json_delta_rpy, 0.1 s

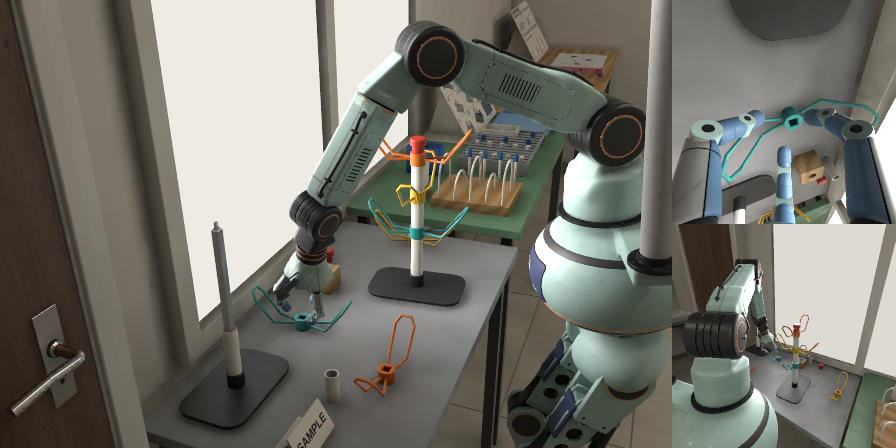R 554 126 80, 20 -23 -95, 57 -76 30, 52, tips 0 -34 146, 30 17 147, -29 17 146. Base. Camera 249 1286 830, 18 -89 -43, -98 -18 -4

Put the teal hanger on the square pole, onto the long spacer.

{"arm": {"position": {"x": -0.5, "y": -4.2, "z": -1.9}, "rotation": {"roll": 0.0, "pitch": 0.1, "yaw": -0.9}}}
